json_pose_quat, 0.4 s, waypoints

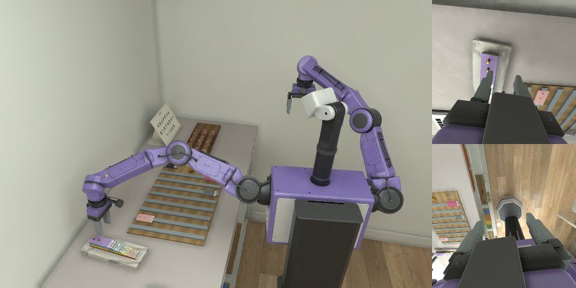R 488 30 1269, 0 0 -100, 0 -100 0, 94. L 26 819 940, 0 0 -100, 98 -22 0, 47. Base. Camera -972 280 1998, 84 7 -54, 9 -100 1
{"right": {"position": [0.488, 0.030, 1.269], "rotation": [0.001, 1.000, 0.000, 0.001], "gripper": 0.094}, "left": {"position": [0.026, 0.819, 0.940], "rotation": [0.000, -0.782, -0.624, -0.002], "gripper": 0.047}, "base": [0.000, 0.000, 0.000]}

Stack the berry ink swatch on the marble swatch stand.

{"right": {"position": [0.489, 0.029, 1.269], "rotation": [0.000, 1.000, 0.000, 0.000]}, "left": {"position": [0.155, 0.710, 0.941], "rotation": [-0.002, -0.772, -0.636, 0.001]}}
